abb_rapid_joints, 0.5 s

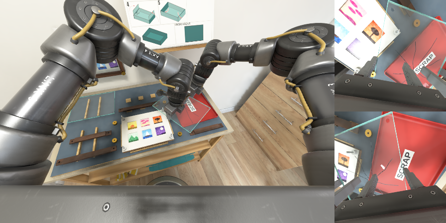R joints 102 18 -116 82 -58 19 -71, 598 -128 103, 1 21 -98, 74 -65 -13, 71. L joints 110 -11 -120 96 -60 6 65, 492 -35 102, 19 3 -98, 75 -65 13, 71. Torso joints 707. Base. Head 0 53. Camera 125 0 595, 61 0 -79, 0 -100 0
T_ROB_R: MoveAbsJ [101.7,18.0,-116.1,82.3,-57.8,18.6,-70.6], vmax, fine, tool0;
T_ROB_R: g_MoveTo 71.4;
T_ROB_L: MoveAbsJ [109.7,-11.4,-119.8,95.7,-59.7,5.8,65.4], vmax, fine, tool0;
T_ROB_L: g_MoveTo 71.5;
Set_torso [706.9];
Set_base [0.0,0.0,0.0];
Set_head [0.1,52.6];

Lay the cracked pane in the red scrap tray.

T_ROB_R: MoveAbsJ [99.3,23.8,-114.8,78.8,-58.5,15.5,-59.2], vmax, fine, tool0;
T_ROB_R: g_MoveTo 69.8;
T_ROB_L: MoveAbsJ [105.6,-13.8,-123.3,76.9,-54.0,10.4,32.2], vmax, fine, tool0;
T_ROB_L: g_MoveTo 69.8;
Set_torso [707.9];
